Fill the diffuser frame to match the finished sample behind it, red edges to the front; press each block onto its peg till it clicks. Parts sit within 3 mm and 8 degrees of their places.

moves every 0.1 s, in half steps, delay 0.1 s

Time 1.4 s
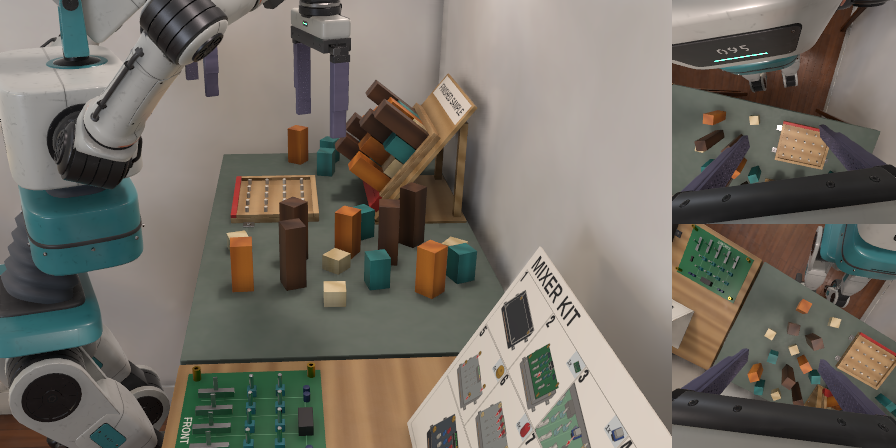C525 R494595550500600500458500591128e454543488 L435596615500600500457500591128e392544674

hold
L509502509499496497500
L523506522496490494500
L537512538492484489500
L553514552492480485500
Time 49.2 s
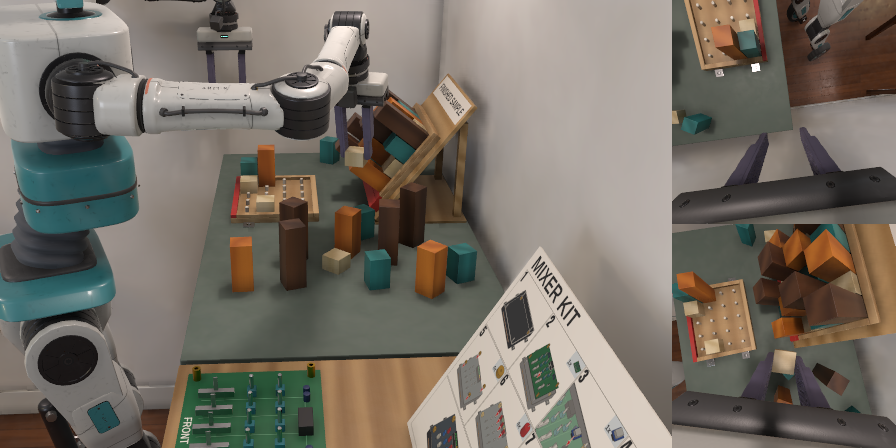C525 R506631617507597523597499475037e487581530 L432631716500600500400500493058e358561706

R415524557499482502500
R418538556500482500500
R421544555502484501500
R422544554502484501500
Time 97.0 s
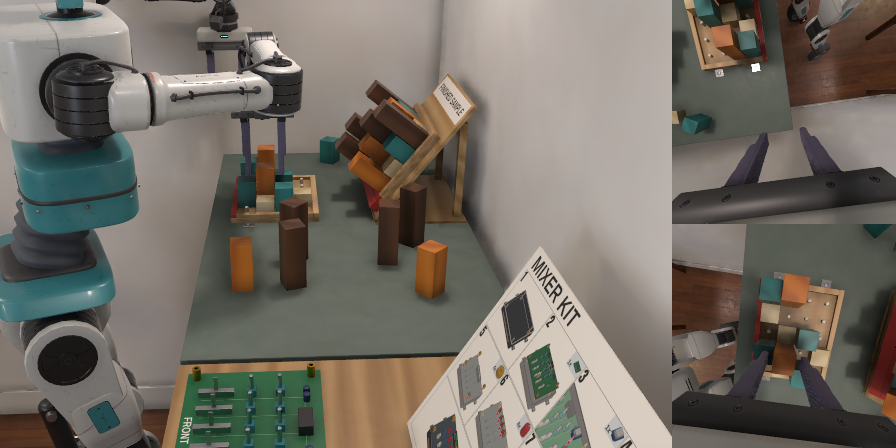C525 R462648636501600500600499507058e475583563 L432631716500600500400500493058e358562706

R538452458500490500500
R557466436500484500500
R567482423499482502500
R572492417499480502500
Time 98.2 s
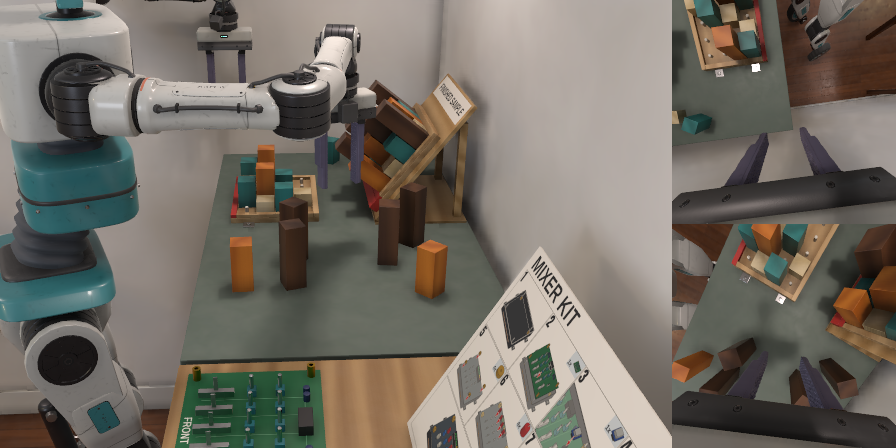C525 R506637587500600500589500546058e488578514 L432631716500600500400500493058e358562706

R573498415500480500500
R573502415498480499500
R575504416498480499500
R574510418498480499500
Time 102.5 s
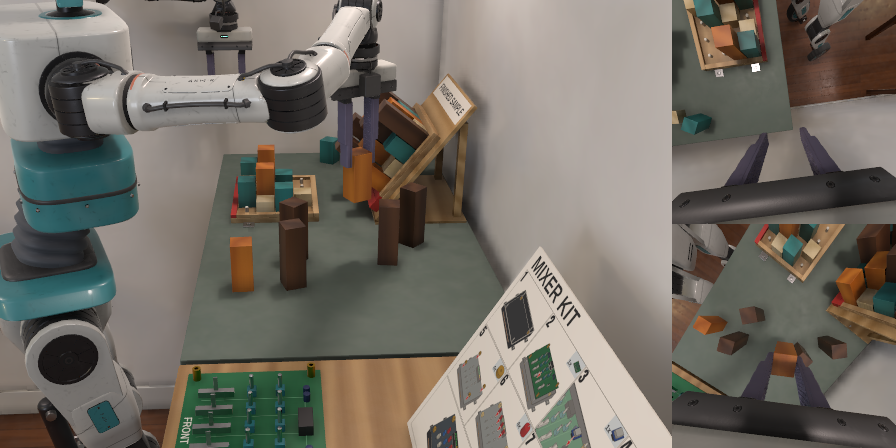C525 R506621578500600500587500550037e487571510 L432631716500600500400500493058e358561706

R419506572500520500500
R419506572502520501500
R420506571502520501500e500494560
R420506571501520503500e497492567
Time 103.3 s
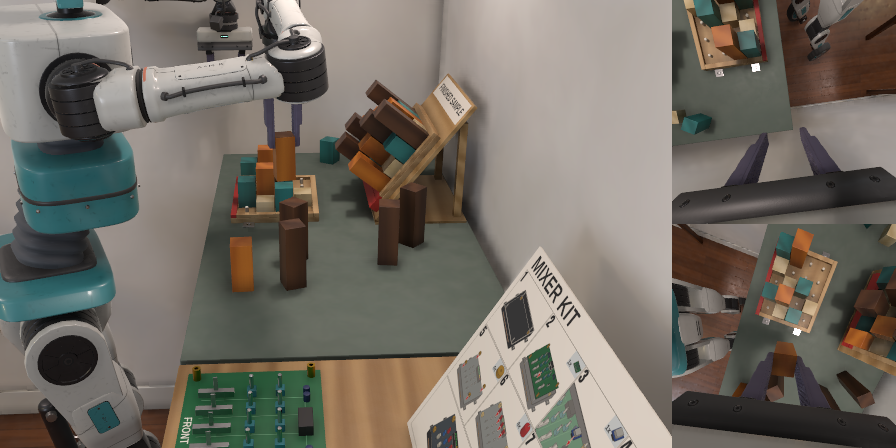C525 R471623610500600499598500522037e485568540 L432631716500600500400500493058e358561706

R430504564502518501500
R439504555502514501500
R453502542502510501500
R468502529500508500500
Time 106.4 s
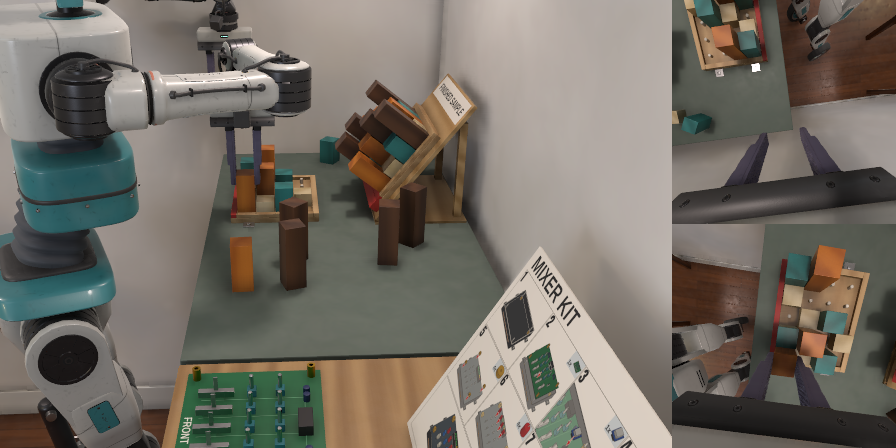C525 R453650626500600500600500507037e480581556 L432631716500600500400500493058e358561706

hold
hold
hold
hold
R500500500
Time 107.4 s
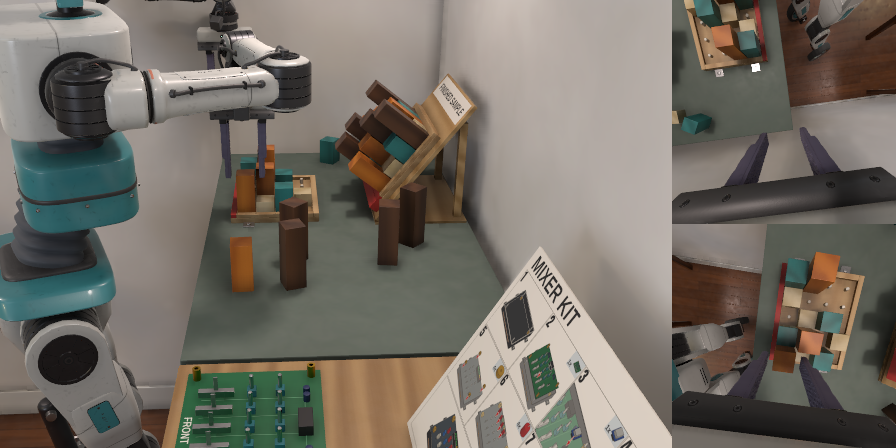C525 R454644625500600500600500506058e480577555 L432631716500600500400500493058e358561706

R564454477502518501500
R585476470504522500500
R598492467504524500500
R601498464503526499500
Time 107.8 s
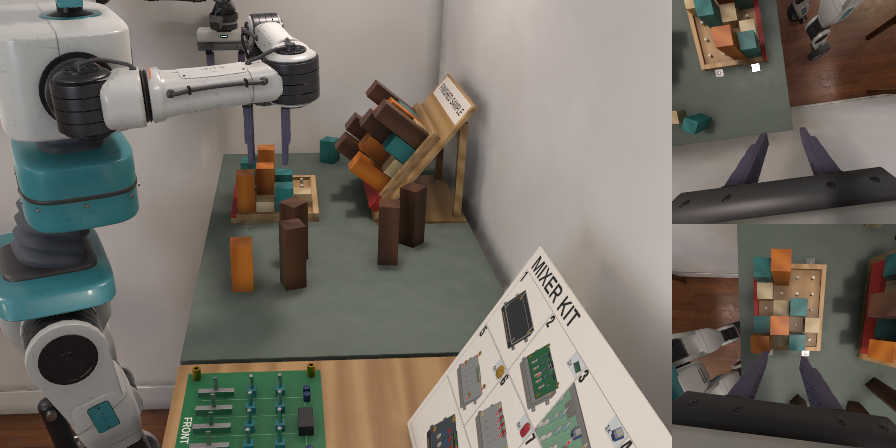C525 R472637619500600503599500490058e484574544 L432631716500600500400500493058e358561706

R601500464503526499500
R601500464504526497500
R601498464504526497500
R600498466504526497500
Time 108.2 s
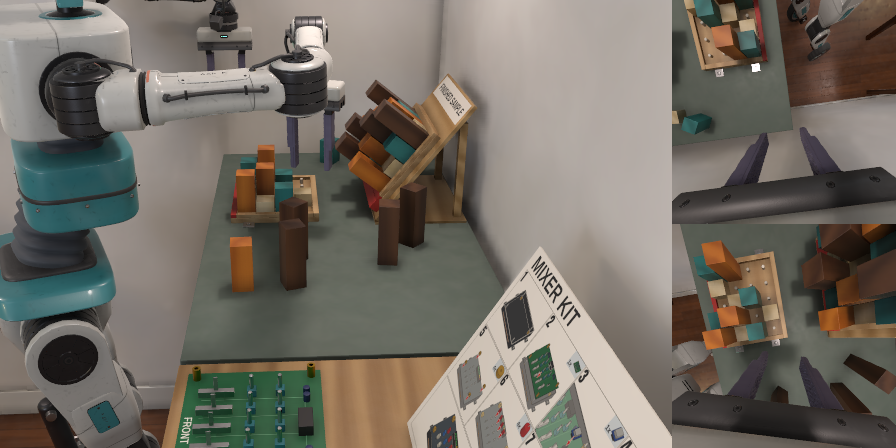C525 R494637611502600505596500470058e487575533 L432631716500600500400500493058e358561706

R600498466505526498500
R601498464505526498500
R601498464504526497500
R600500466502526496500
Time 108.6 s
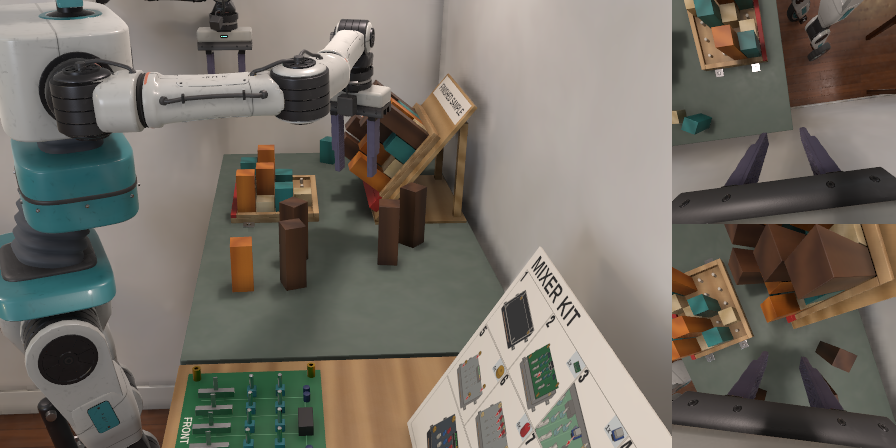C525 R516636604503600508588501452058e488575528 L432631716500600500400500493058e358561706

R595500468502524496500
R585502470504522495500
R569502475504518495500
R551504482502514496500
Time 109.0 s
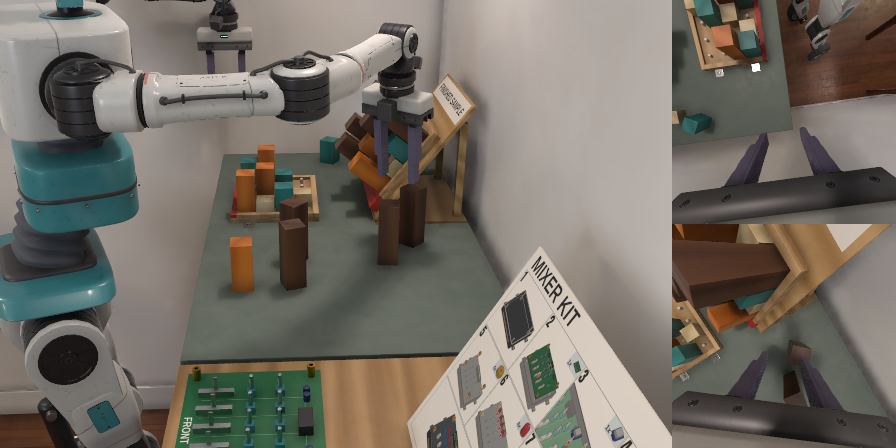C525 R533637598506599509579501439058e487575529 L432631716500600500400500493058e358561706

R530502492499508497500
hold
hold
R500500500
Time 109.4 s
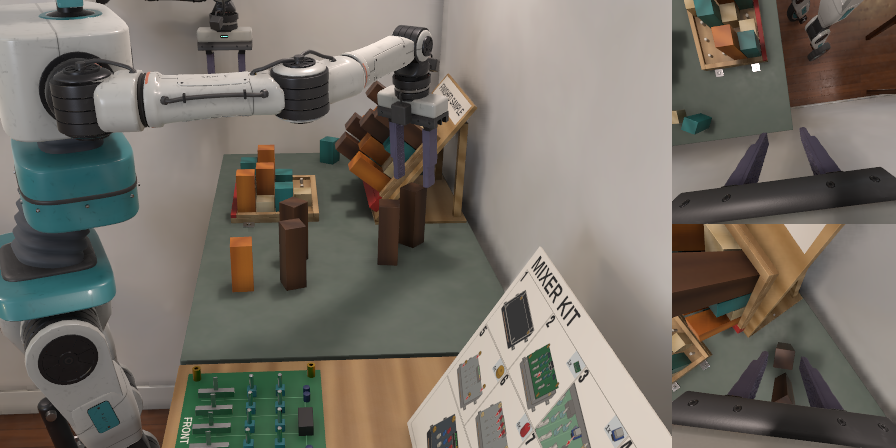C525 R538637596508599509576500435058e487575531 L432631716500600500400500493058e358561706

hold
R500510500
R500526500
R500538500
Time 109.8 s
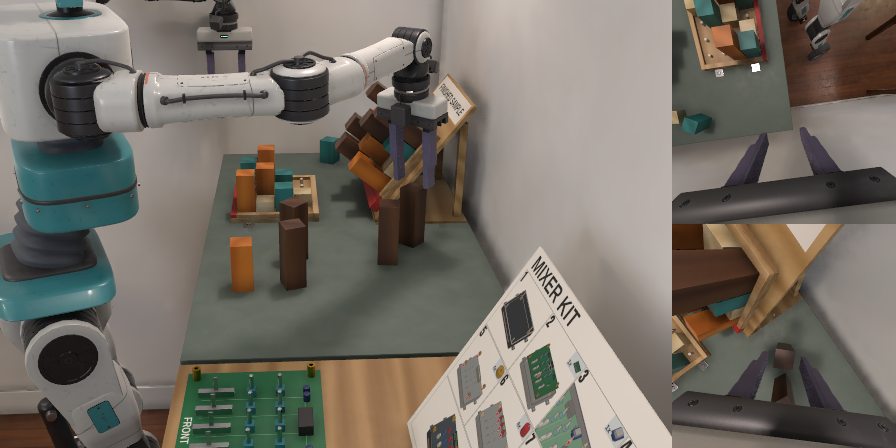C525 R538639596508599509576500435058e487576531 L432631716500600500400500493058e358561706

R501538498
R500528500
R500512500
hold
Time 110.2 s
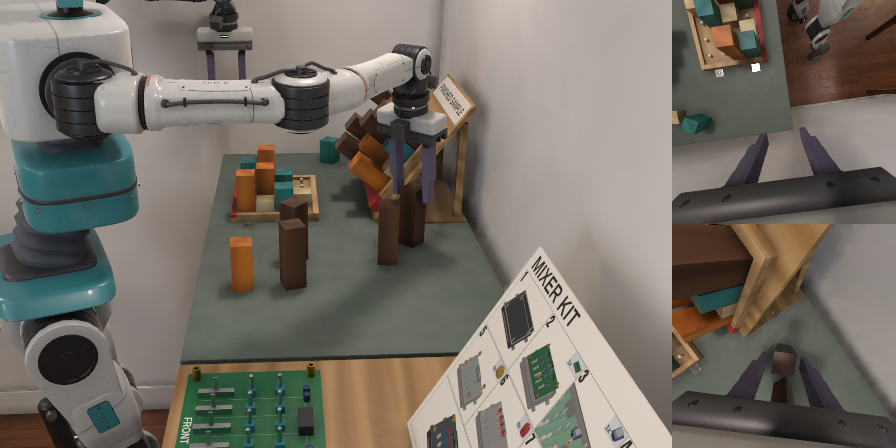C525 R538645596508599509576500435058e487579530 L432631716500600500400500493058e358561706

hold
R500500500500502500460
R500500500500502500460
R500500500500500500460
R500500500500500500460
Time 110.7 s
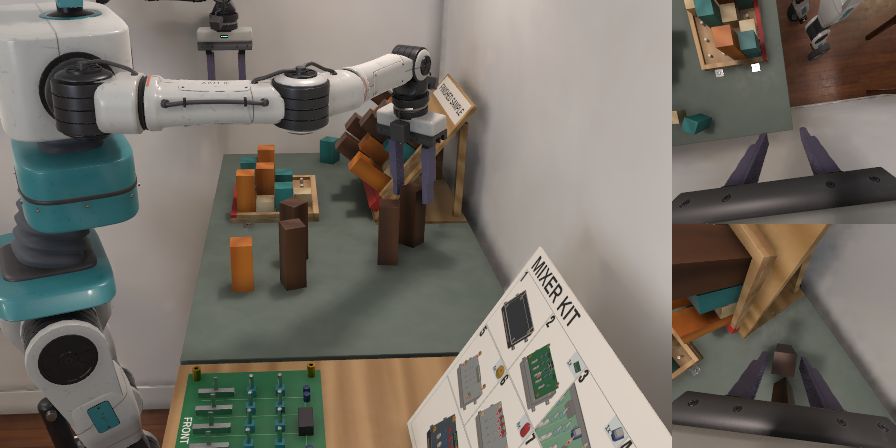C525 R538645596508599509576500435041e487579530 L432631716500600500400500493058e358561706

R500500500500500500490
R500500500500500500490
R497498501500498500490
R485486508500496500500
R472470518500492500500
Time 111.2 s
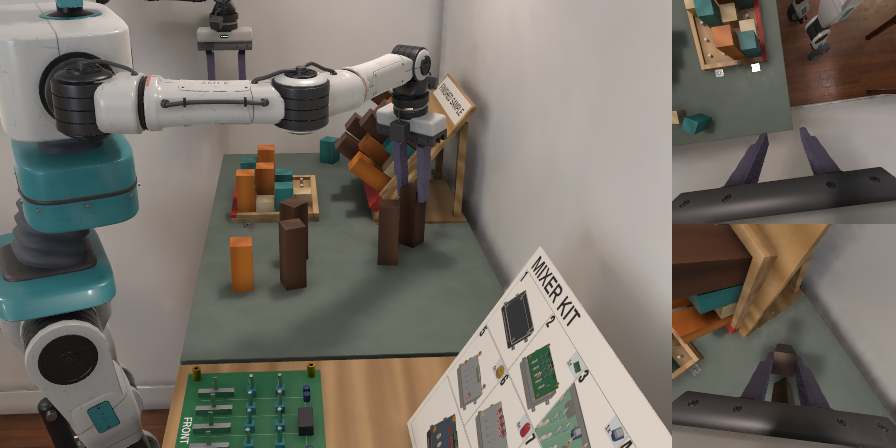C525 R538645596508599509576500436037e487579530 L432631716500600500400500493058e358561706

R451462528500488500500
R435462538500484500500
R424464544500480500500
R418466547501478503500
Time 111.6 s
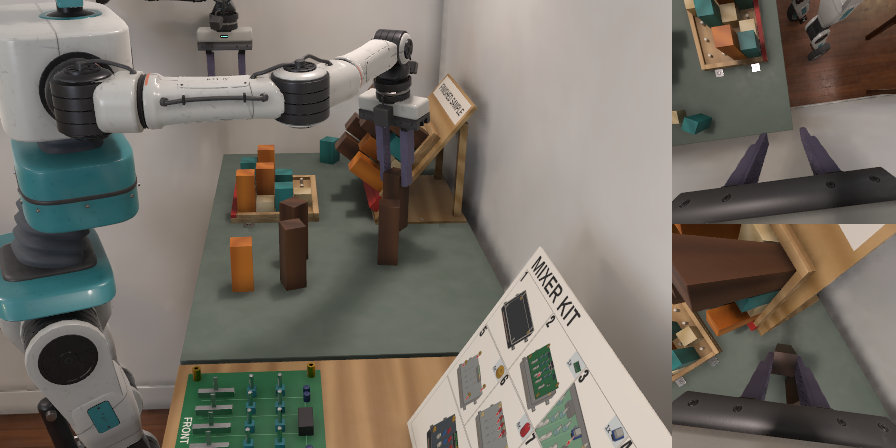C525 R526637603508599510583499444037e487575530 L432631716500600500400500493058e358561706

R417466549499480502500
R416466551499480502500
R416466551500478500500
R415466548500478500500
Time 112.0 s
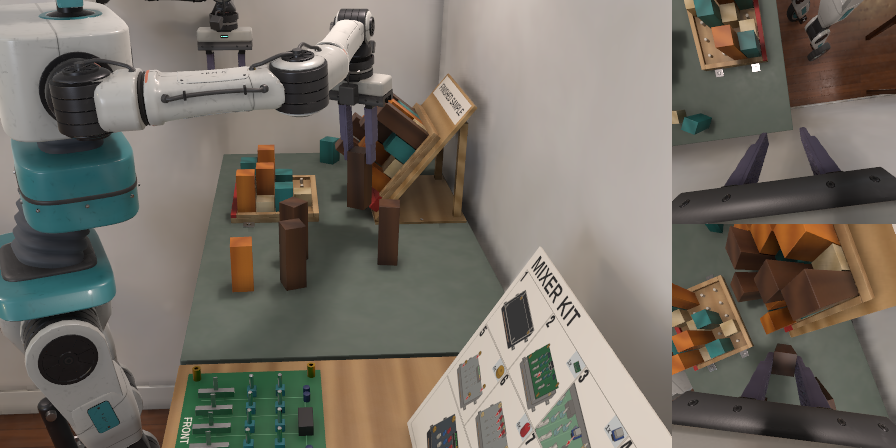C525 R508630614506599511591499458037e486572535 L432631716500600500400500493058e358561706

R416468547501478503500
R418466547501478503500
R417466549500478500500
R414468550500478500500
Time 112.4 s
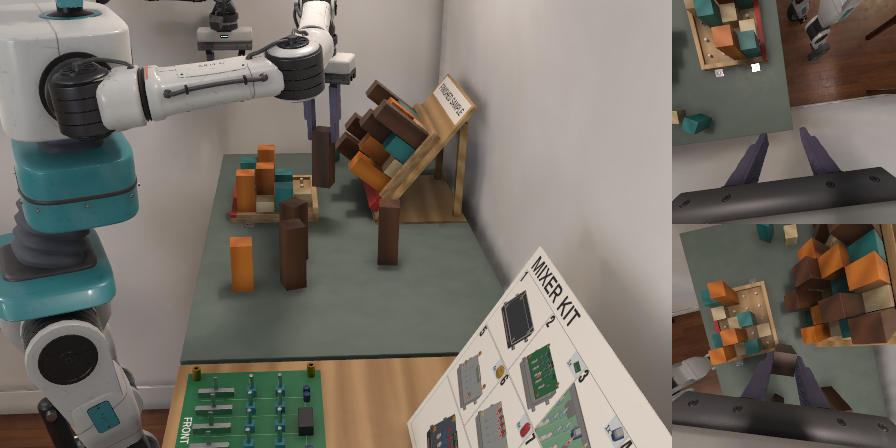C525 R490623624503599512596500473037e484568544 L432631716500600500400500493058e358561706

R417472549500480500500
R417478549500480500500
R414486550500478500500
R414492550502478501500
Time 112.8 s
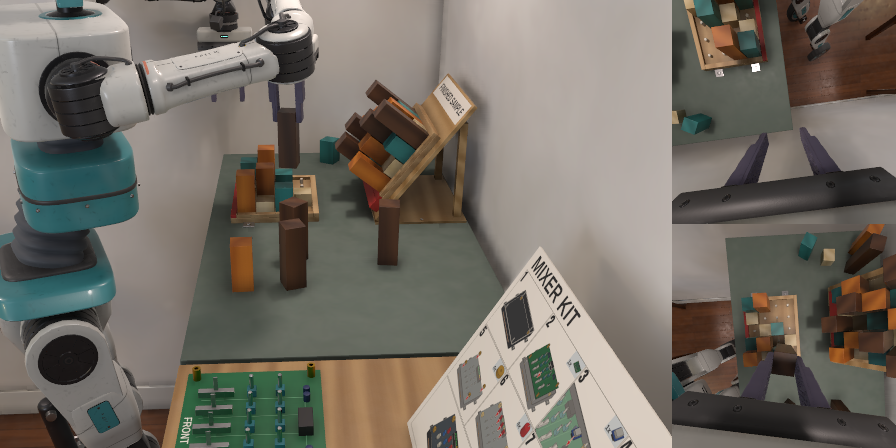C525 R471617635502599512599499489037e478565556 L432631716500600500400500493058e358561706

R420498546502480501500
R433500539502482501500
R449498529500486500500
R464498520500490500500
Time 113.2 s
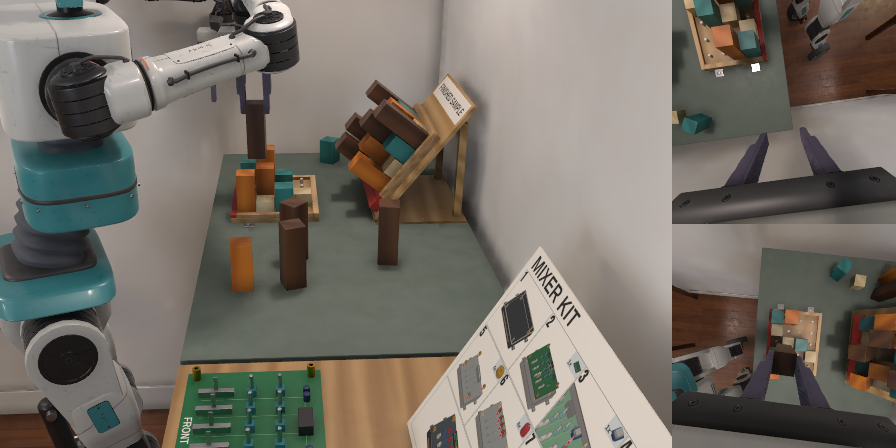C525 R456617643500599512600499502037e473564564 L432631716500600500400500493058e358561706

R481500511
hold
hold
hold
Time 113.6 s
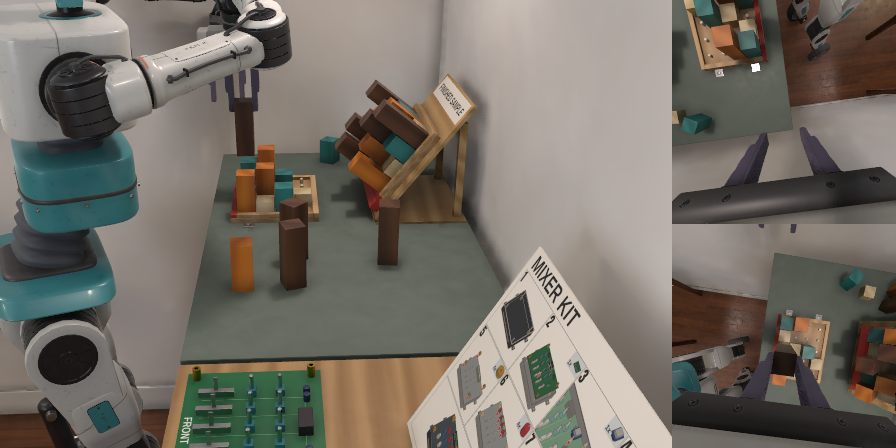C525 R451617646500599512600499507037e471564567 L432631716500600500400500493058e358561706

R501508498
R502520496
R504548497
R503576499
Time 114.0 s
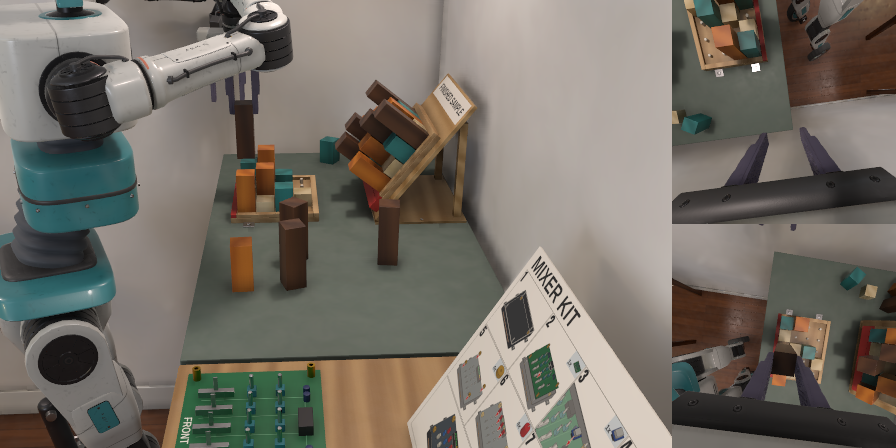C525 R451619646500599512600499507037e472565567 L432631716500600500400500493058e358561706

R500588500
R500582500
R498560499
R500538500
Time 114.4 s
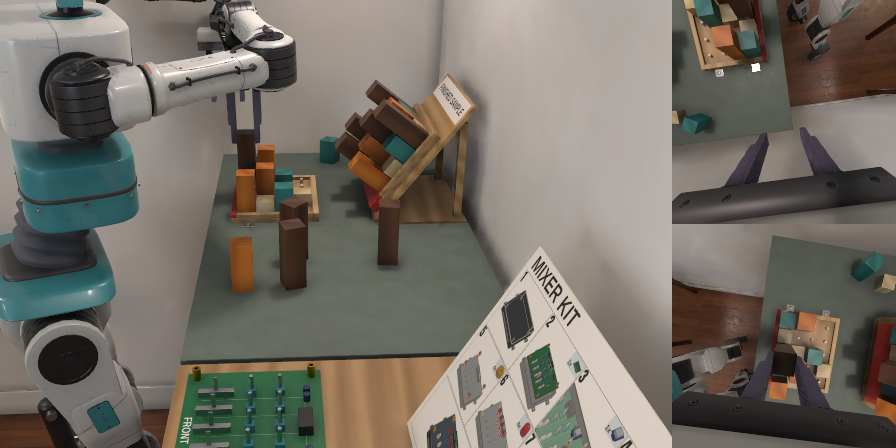C525 R452636646500599512600499507037e473574566 L432631716500600500400500493058e358561706

R500530500
R500532500
R500524500
R500520500500500500500
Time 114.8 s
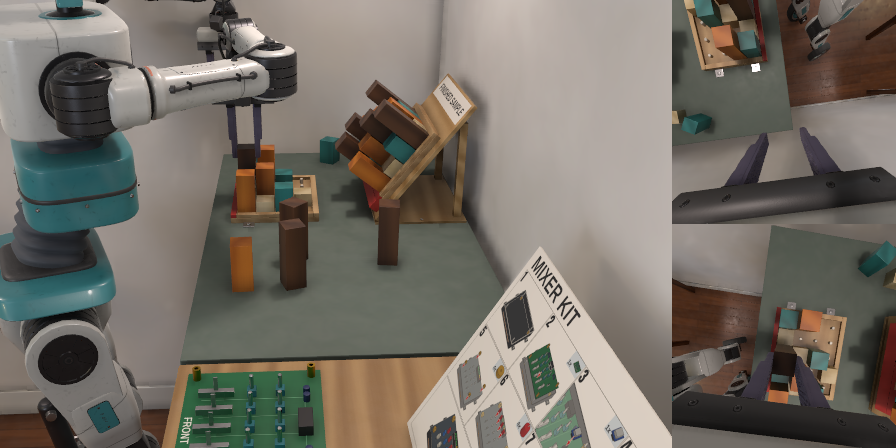C525 R452642646500599512600500507037e473577566 L432631716500600500400500493058e358561706

R500510500
R500500500
R500496500
hold
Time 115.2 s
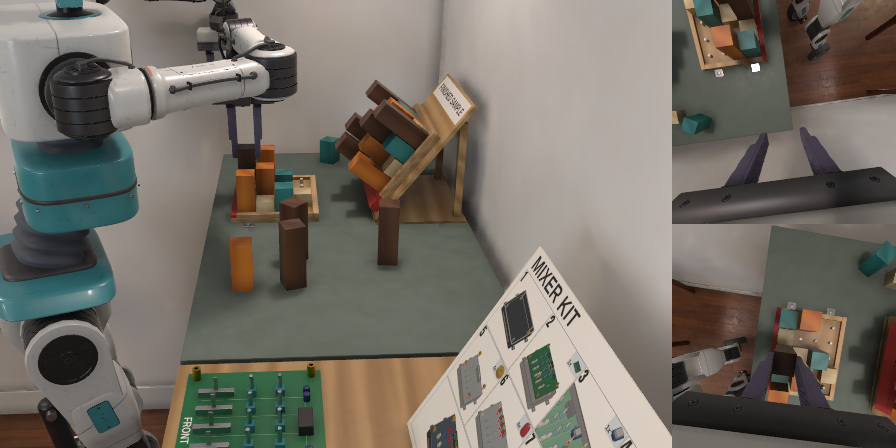C525 R452642646500599512600500507037e474577566 L432632716500600500400500493058e358561706

hold
hold
R500496500500500500521
hold
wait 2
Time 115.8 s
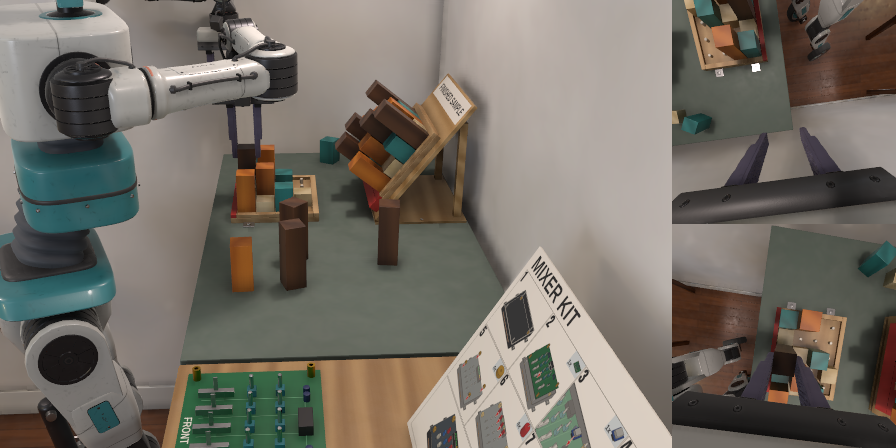C525 R452642646500599512600500507054e474577566 L432631716500600500400500493058e358561706

R500498500
R500478500
R502454496
R518436484
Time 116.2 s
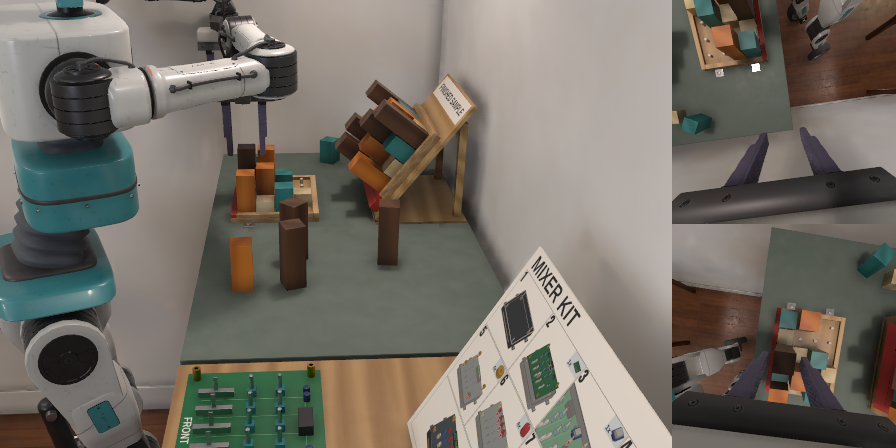C525 R452638646500599512600500507058e474574565 L432631716500600500400500493058e358561706

R539432470497500501500 L497502501501500498500
R563450452 L488508503503500493500
R580474438496500500500 L472518507506500487500
R585486432496500500500 L456528513509500480500
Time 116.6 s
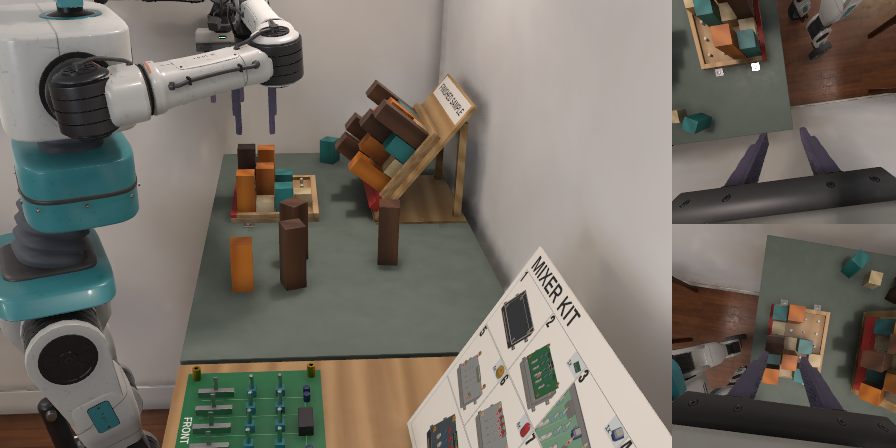C525 R462627638499599511600500507058e479569556 L430633717503600502400504493058e351564706

R588486431496500500500 L446534516510500474500
R588488431496500500500 L439536516511500472500
R588488431494500499500 L439538516513500473500
R589488429 L445534514512500475500
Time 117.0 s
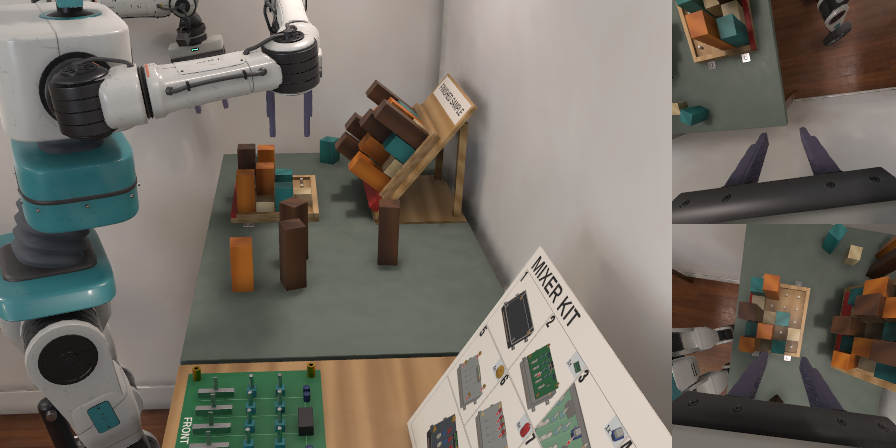C525 R481624623499600508600500507058e484569542 L418640720522597510403523494058e326581700

R590486432496500498500 L449530514510500478500
R590486432496500498500 L462522511508500484500
R588488431494500499500 L474516508505500489500e458538462
R589490429 L487508505504500495500e481524480
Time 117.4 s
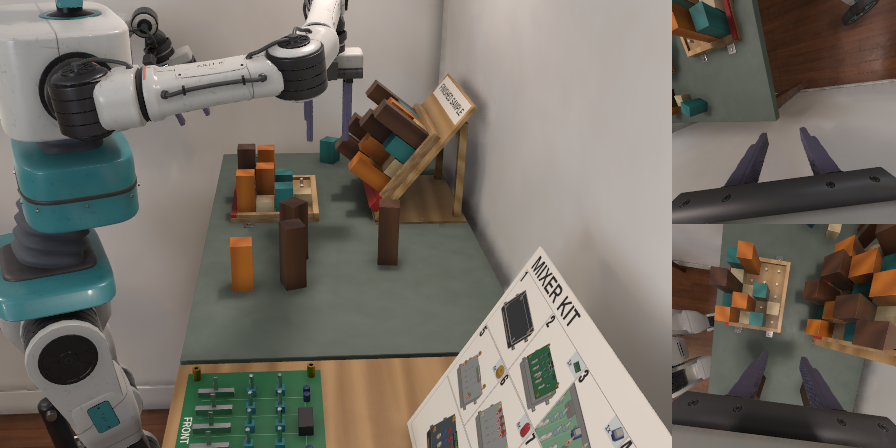C525 R499621610500600506600500507058e486568533 L409646722536592517407537496058e313591691

R590488432496500500500
R590488432496500498500
R587488433495500497500 L500502500
R578488438
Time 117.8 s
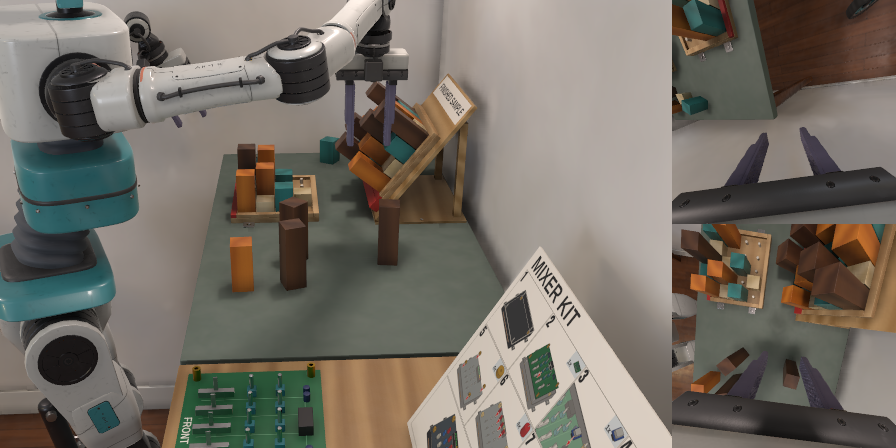C525 R518618595499600503600501507058e487567526 L408647722538590519408539497058e310594688

R567490448496502498500
R552492460
R537494473
R519498487
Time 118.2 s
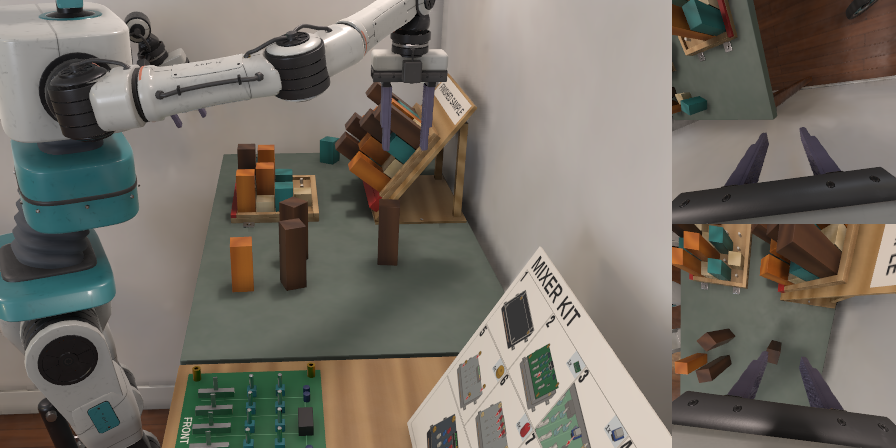C525 R534616582499600501600501506058e487565526 L408647722538591518408539497058e310594688

R506500496
R500500500498500499500
hold
hold
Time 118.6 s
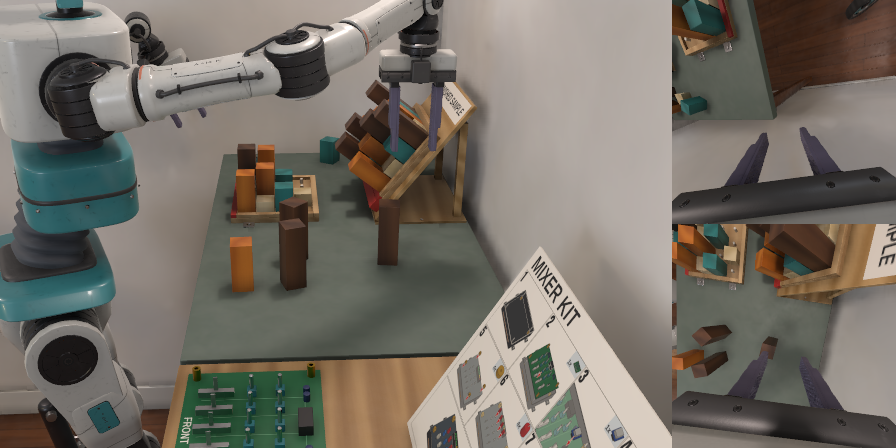C525 R535616581500600500600500506058e487565527 L408647722538591518408539497058e310594688

B500500499
B500500493
B501500481
R501500498 L501500498 B502500466
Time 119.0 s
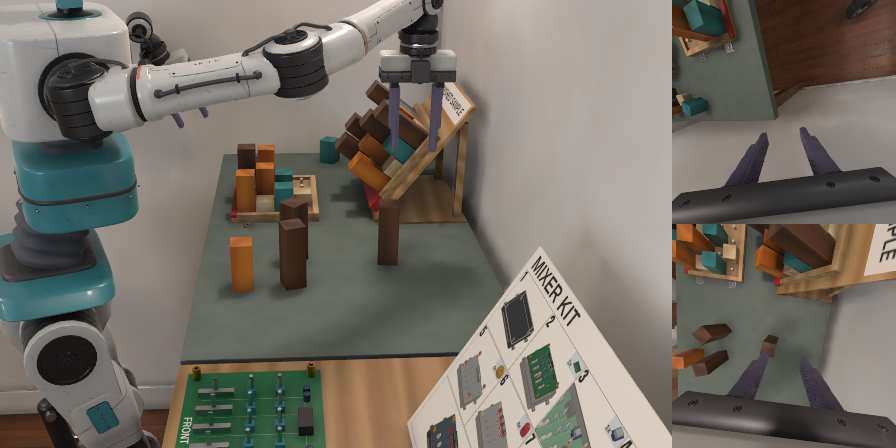C525 R536616577500600500600500504058e486565524 L411647722539591517408539499058e314594690

L504500497 B502500454
R502500496 B503500444
R499500497 B503500435
L502500501 B503500429
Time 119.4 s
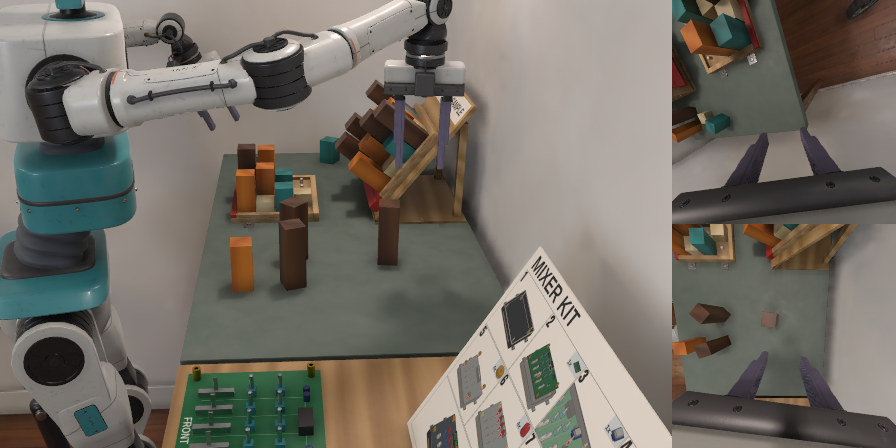C525 R536616550500600500599500487058e478565506 L437647713541591511409539514058e336594699

B503500427
L501498498 B504499427
B504499430
B503500436
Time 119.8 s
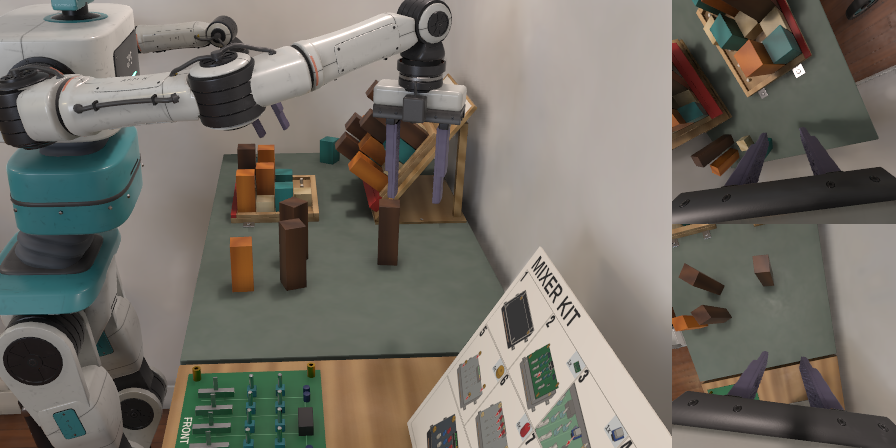C525 R530616519500600500595500468058e466565490 L466647698542591503414539532058e359594704

B502500444
L496500503498500499500 B502500454
B502500467
R502500501 B501500480
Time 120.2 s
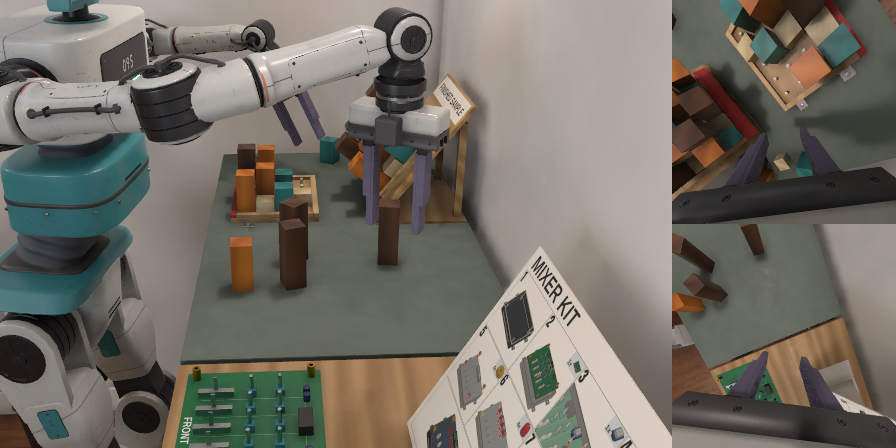C525 R521616495500600500589500453058e452565475 L486647682542591495420539545058e384594704

R501500503
R500498504 L498500504
hold
hold
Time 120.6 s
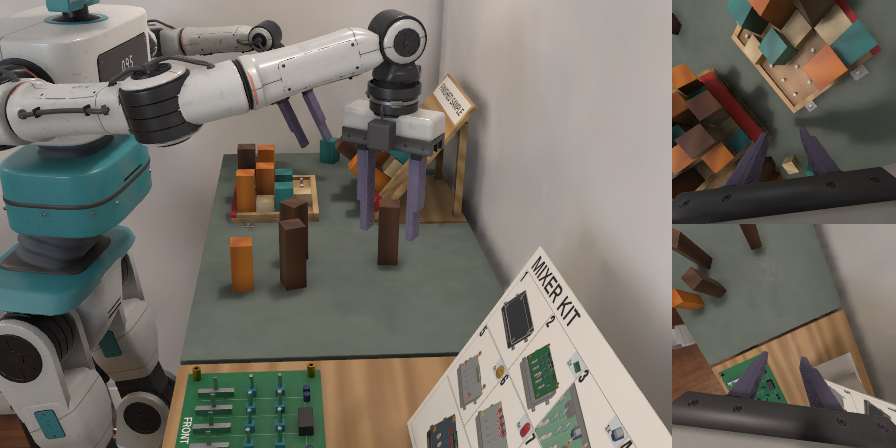C525 R520616493500600500588500452058e449565473 L488647680542591494421540547058e388594704

hold
R500500500 L508502511500496504500
L520504523499490511500
L531508532497484516500
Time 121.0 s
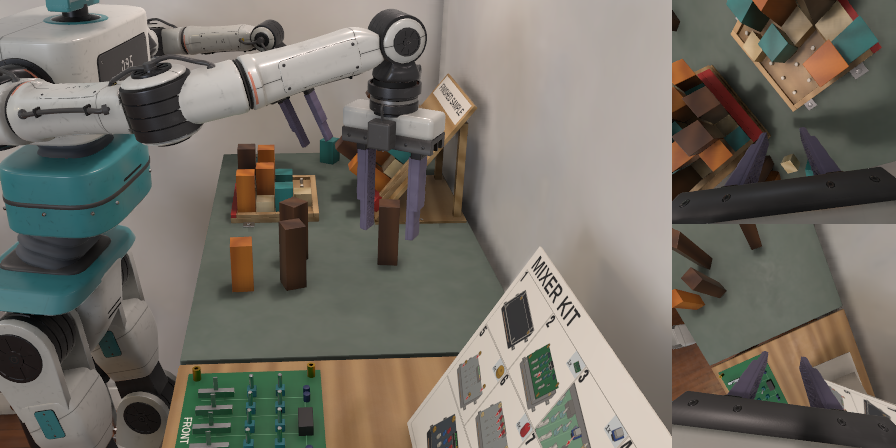C525 R520616492500600500587500452058e449565473 L490647683539592496418537544058e392592705

L538508540497480521500
L540510546496478522500
L542510547493478523500
L544508547493478523500
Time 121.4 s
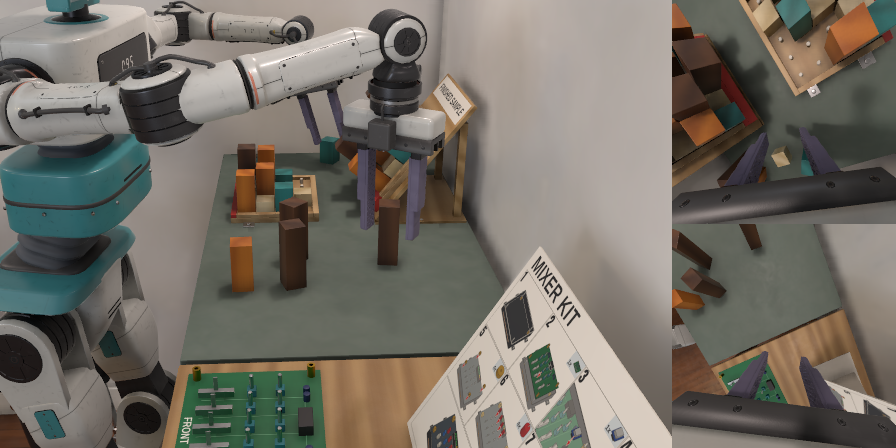C525 R520616492500600500587500452058e449565473 L499649692523597496407523529058e409580705

L544508547494478522500
L545510546492476521500e589468471
L545514546491476520500
L540526541491480518500
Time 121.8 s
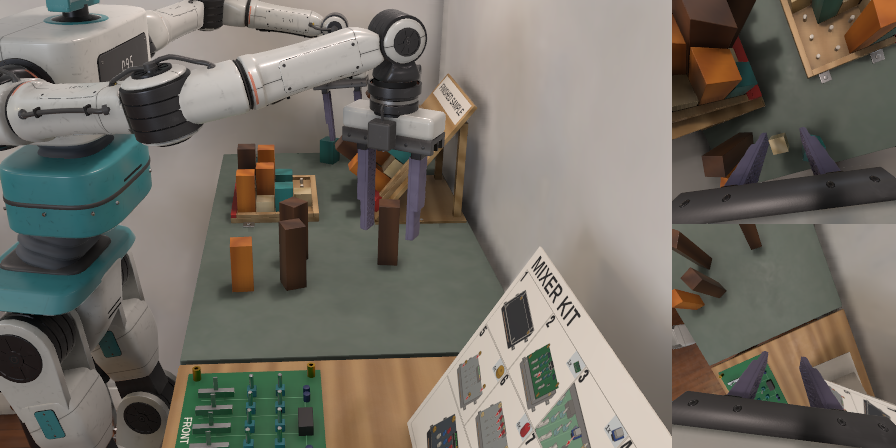C525 R520616492500600500587500452058e449565473 L508652702507599492401508511058e430572699

L534534536493484514500
L524536525496488509500
L515532516497492505500
L506518510499496502500
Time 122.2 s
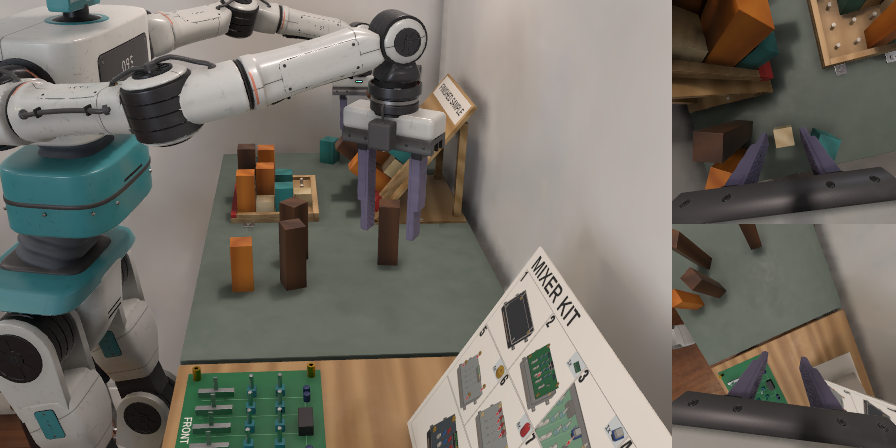C525 R520616492500600500587500452058e449565473 L514659707499599488400500502058e446576689

L502506505
hold
hold
hold
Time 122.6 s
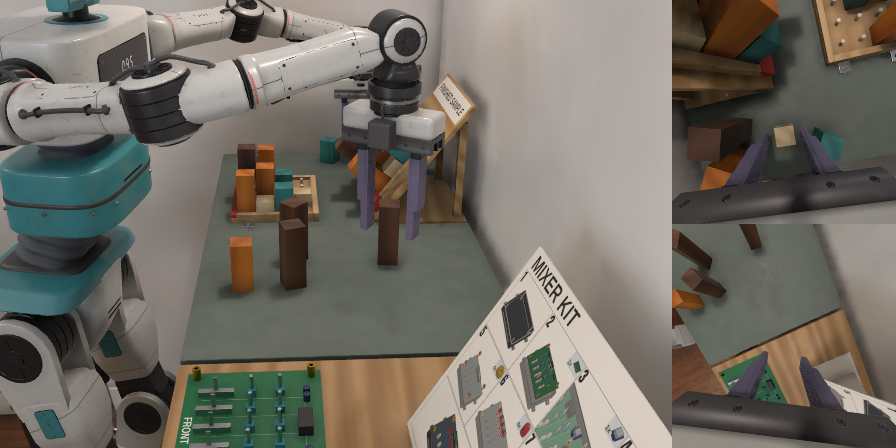C525 R520616492500600500587500452058e449565473 L514660708500599488400500501058e447577688

hold
L501498503
hold
L499500502
hold
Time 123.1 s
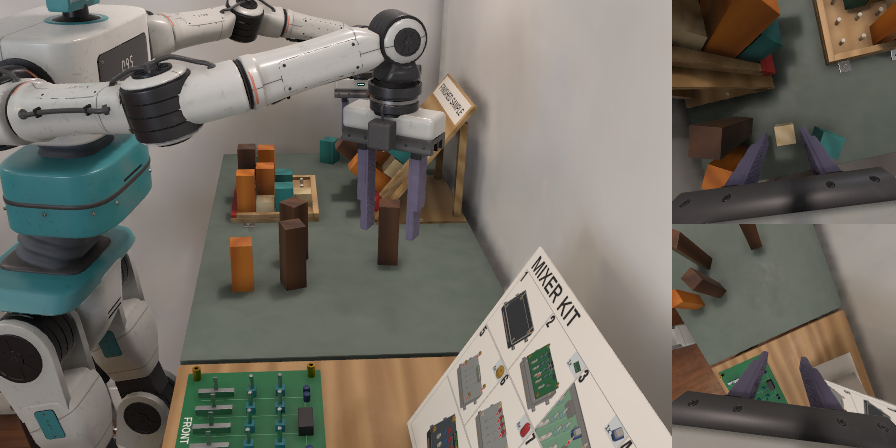C525 R520616492500600500587500452058e449565473 L514659708500599488400500501058e447577688

hold
L500514500500498500500
L498530499
L500532500
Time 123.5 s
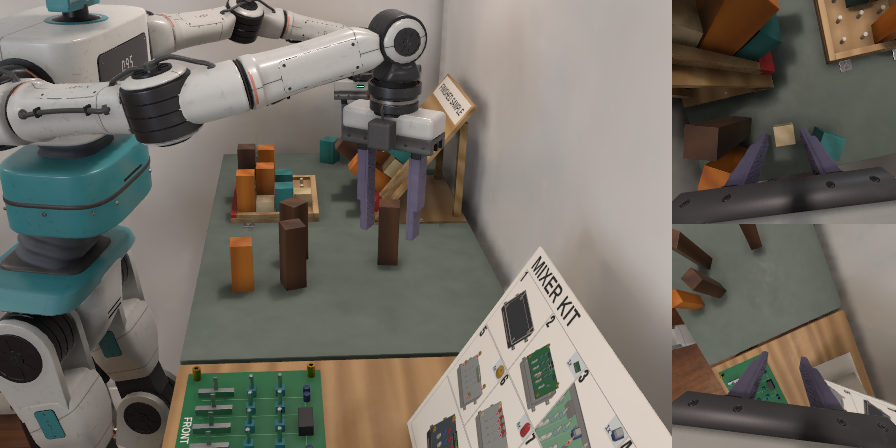C525 R520616492500600500587500452058e449565473 L514661708500599488400500500058e447577688

L499528502
L500516500
hold
L500500500
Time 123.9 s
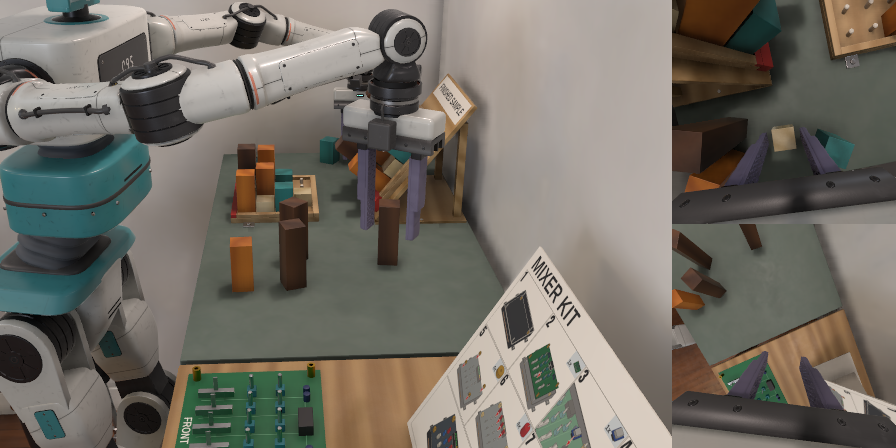C525 R520616492500600500587500452058e449565473 L514666708500599488400500500058e448580688

hold
L499500502500498500460
L500500500500498500460
L500500500500500500460
hold
